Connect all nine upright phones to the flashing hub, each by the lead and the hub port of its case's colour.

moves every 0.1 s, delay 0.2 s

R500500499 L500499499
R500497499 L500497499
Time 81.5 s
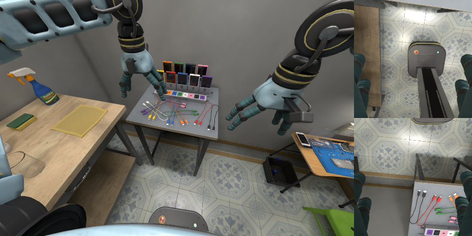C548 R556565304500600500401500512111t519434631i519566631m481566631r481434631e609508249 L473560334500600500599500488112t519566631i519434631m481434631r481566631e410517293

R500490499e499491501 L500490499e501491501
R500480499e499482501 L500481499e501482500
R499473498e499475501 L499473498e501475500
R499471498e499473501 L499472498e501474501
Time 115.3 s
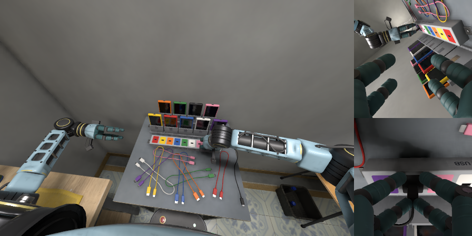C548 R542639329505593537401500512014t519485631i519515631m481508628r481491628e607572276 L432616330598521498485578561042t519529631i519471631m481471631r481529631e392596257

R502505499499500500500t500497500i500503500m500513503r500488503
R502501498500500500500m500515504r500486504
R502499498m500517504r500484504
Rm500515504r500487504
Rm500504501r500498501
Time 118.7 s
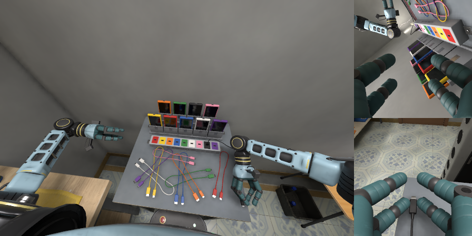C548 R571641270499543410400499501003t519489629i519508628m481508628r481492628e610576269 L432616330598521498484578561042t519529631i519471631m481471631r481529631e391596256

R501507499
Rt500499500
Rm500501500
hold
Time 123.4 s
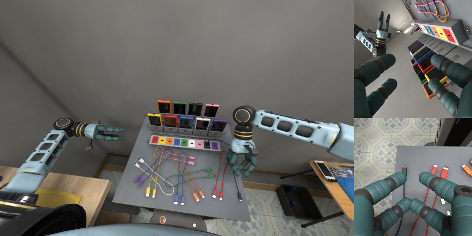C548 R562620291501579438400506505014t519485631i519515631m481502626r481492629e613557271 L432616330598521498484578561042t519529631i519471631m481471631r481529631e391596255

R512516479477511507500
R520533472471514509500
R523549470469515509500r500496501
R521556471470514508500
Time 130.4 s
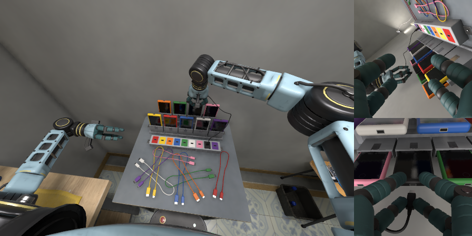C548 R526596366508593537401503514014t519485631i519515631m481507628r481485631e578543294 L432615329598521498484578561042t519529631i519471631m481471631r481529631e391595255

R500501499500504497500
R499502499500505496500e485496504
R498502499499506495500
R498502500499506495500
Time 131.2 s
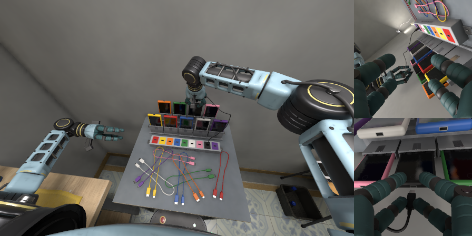C548 R525598367519592534403511524014t519485631i519515631m481507628r481485632e570542295 L432616329598521498485578561042t519529631i519471631m481471631r481529631e392596255

R501505499
R501504499
R501504499
hold
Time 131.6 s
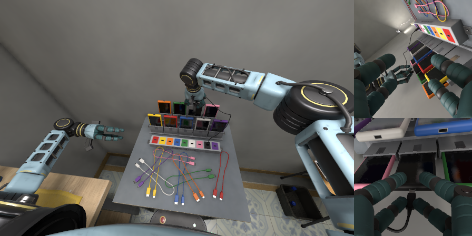C548 R525600367520592534404512525014t519485631i519515631m481507628r481485632e570543296 L432616330598521498484578561042t519529631i519471631m481471631r481529631e391596255

hold
hold
R501502499499498500500
R502502499497495499500
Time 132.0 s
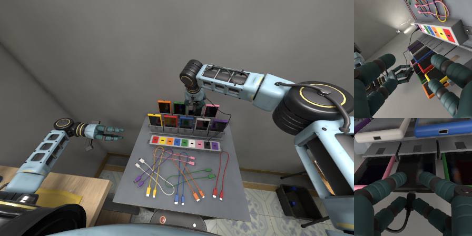C548 R525601367520592534404512525014t519485631i519515631m481506627r481484632e570543296 L432616330598521498485578561042t519529631i519471631m481471631r481529631e392596256

R501502499497496498500
R500502500497501499500
R499502501499507500500
R499502501499511500500
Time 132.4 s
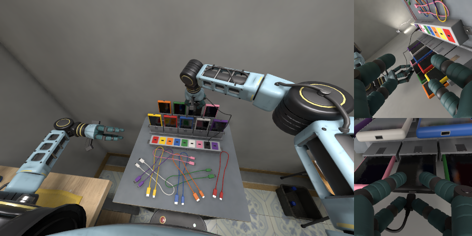C548 R525601367520592533403514521014t519485631i519515631m481506627r481483632e569544296 L432616330598521498484578561042t519529631i519471631m481471631r481529631e391596256

R499503500
R501504499500501500500
R502506499500495500500
R503507499
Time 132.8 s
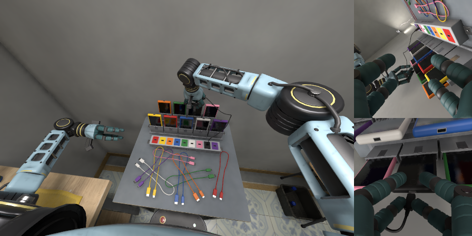C548 R524601367524592530406514530014t519485631i519515631m481505626r481483632e566544297 L432616330598521498485578561042t519529631i519471631m481471631r481529631e392596256

R502507500
R501506500499499501500
hold
hold
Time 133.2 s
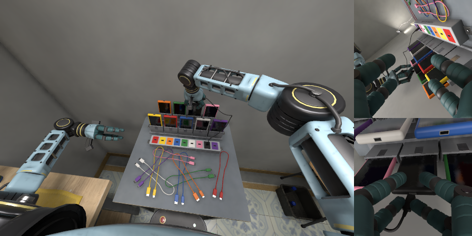C548 R525602367523592532405514526014t519485631i519515631m481502625r481481632e567545297 L432616330598521498484578561042t519529631i519471631m481471631r481529631e391596256

hold
R501503500498500498500
R499504501495500488500
R497504502491501478500
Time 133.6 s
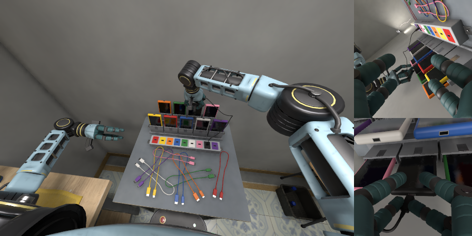C548 R525602367522592532404514526014t519485631i519515631m481501624r481480632e567545297 L432616330598521498485578561042t519529631i519471631m481471631r481529631e392596256

R496504501491505480500
R496503501494509488500
R498503501497511495500
R500503500499511499500
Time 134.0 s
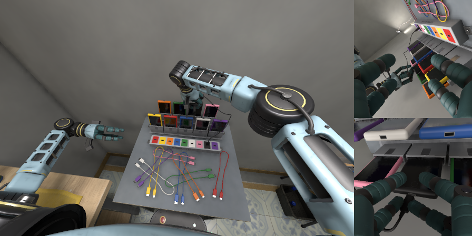C548 R524602368541588523410535527014t519485631i519515631m481500623r481480633e549548296 L432616330598521498485578561042t519529631i519471631m481471631r481529631e392596256

R501503499500504500500
R502504498500497500500
R503505498
R503507498
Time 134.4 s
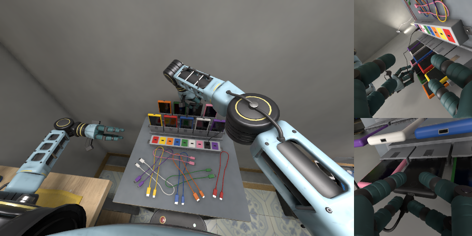C548 R523602368545587518414537535014t519485631i519515631m481500623r481479633e543550295 L432616330598521498485578561042t519529631i519471631m481471631r481529631e392596256

hold
R502506499499499501500
hold
R503505499
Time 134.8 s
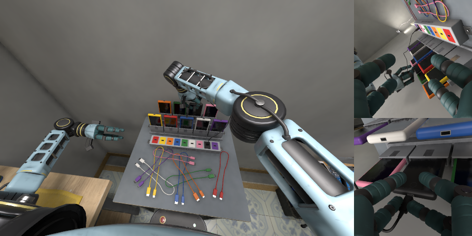C548 R523603368545587520413537532014t519485631i519515631m481499622r481479633e545549296 L432616330598521498485578561042t519529631i519471631m481471631r481529631e392596256

hold
hold
hold
R503502499m500495498r500513496
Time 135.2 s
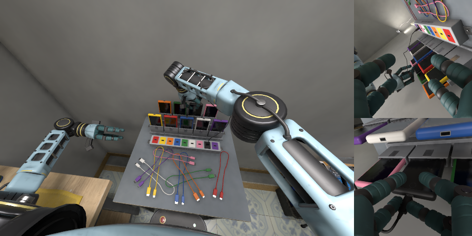C548 R524603368544587521412537531014t519485631i519515631m481499622r481479633e545549296 L432616330598521498485578561042t519529631i519471631m481471631r481529631e392596256

R502499499500500500500m500500501r500501500
R502498499t500498500i500502500m500502500r500498500
R502497499501500501500t500497500i500503500r500498500
R503496498503498504500m500502500
R505494497505495508500e535485505
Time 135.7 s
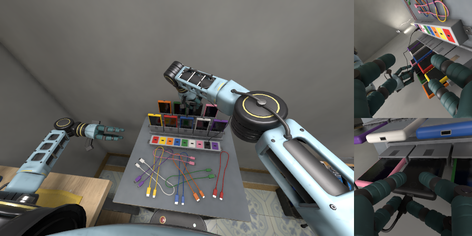C548 R524603368544587521413537531015t519484631i519516631m481499622r481476633e546549295 L432616330598521498484578561042t519529631i519471631m481471631r481529631e392596255

R506493497507493510500e545483503
R506494497508492512500
R506494497508491512500
R505494497508491512500r500502500
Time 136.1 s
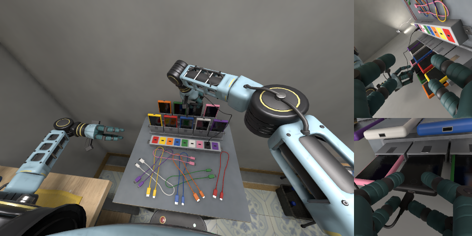C548 R524601368536589528408528528020t519482631i519518631m481501622r481475633e559544296 L432616329598521498485578561042t519529631i519471631m481471631r481529631e392596255

R505494497508491512500
R505494497508492512500
R506494497508492512500
R505494498507492511500
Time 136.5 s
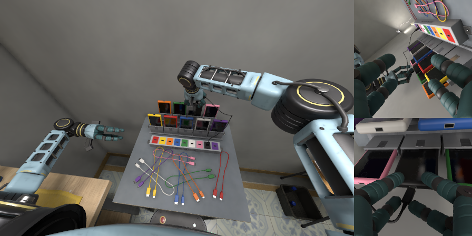C548 R525600368520589540403513520020t519482631i519518631m481501622r481477633e573542295 L432616329598521498485578561042t519529631i519471631m481471631r481529631e392596255

R504496498505494508500m500507505r500502499
Rm500512507r500503499
Rm500513507r500504498
Rm500511505
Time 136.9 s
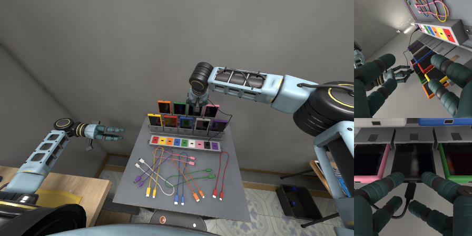C548 R526598368507588548401501513020t519482631i519518631m481504624r481478633e582542293 L432616330598521498485578561042t519529631i519471631m481471631r481529631e391596255

hold
Rm500504502
Rr500501500
Rm500502501
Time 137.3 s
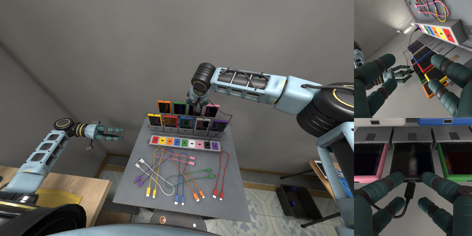C548 R526598368506587548401500512020t519482631i519518631m481516630r481481631e582542293 L432616330598521498485578561042t519529631i519471631m481471631r481529631e392596255

R502499498
hold
hold
R501499499
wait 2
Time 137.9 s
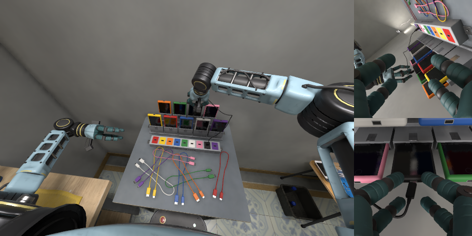C548 R526598368506587548401500512020t519482631i519518631m481518631r481482631e582542293 L432616330598521498485578561042t519529631i519471631m481471631r481529631e391596255

R504500498501500500500
R508500497501499500500
hold
R505500497
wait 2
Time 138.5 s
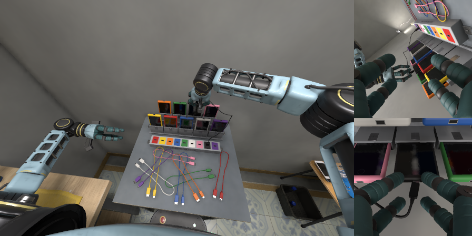C548 R528598367505587549401500511020t519482631i519518631m481518631r481482631e584542292 L432616330598521498485578561042t519529631i519471631m481471631r481529631e391596255

hold
Rt500503500i500497500m500482494r500518494
Rm500480493r500520493
Ri500498500
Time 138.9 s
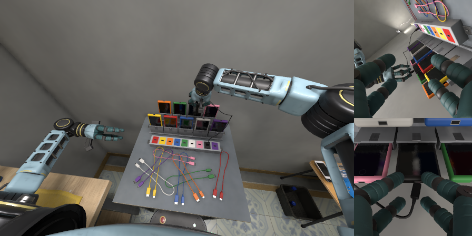C548 R528598367506587549401500511019t519482631i519518631m481515631r481484631e584542292 L432616330598521498485578561042t519529631i519471631m481471631r481529631e391596255

Rm500483491r500515493
Rm500479488r500520489
hold
hold
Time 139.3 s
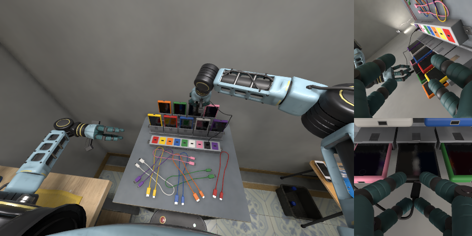C548 R528598367505587549401500511014t519485631i519516631m481509629r481492629e585542292 L432616330598521498485578561042t519529631i519471631m481471631r481529631e392596255

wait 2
R500500499
R498500500
R496500500500501500500
R496502500
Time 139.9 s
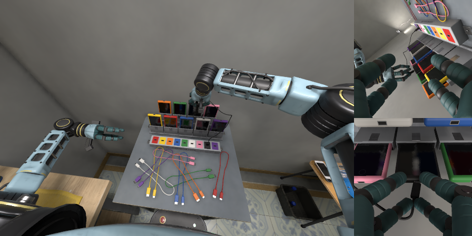C548 R528598367505587549401500511014t519485631i519516631m481509629r481492629e584542292 L432616330598521498485578561042t519529631i519471631m481471631r481529631e392596255

R498504500
R500506499
R501508499
R501510499
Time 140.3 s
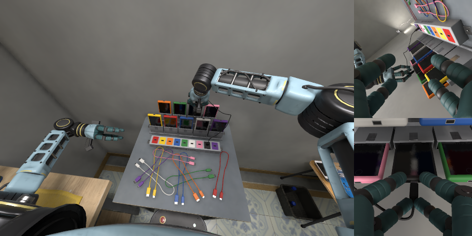C548 R527598368506587549401500512014t519485631i519516631m481509629r481492628e583543293 L432616330598521498485578561042t519529631i519471631m481471631r481529631e392596256

R501512500
hold
R502509500
hold
